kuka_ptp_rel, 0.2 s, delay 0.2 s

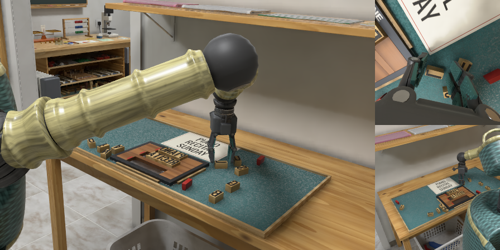R joints 122 41 46 99 -68 -68 -7, 776 -258 46, 0 -1 -100, 77 -63 0, 52. Torso joints 502. Camera -206 -1054 601, 67 66 -34, 71 -70 4

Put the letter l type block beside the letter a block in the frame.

PTP_REL {A1 -0.12, A2 -0.06, A3 -0.02, A4 -0.14, A5 0.05, A6 0.03, A7 -0.10}
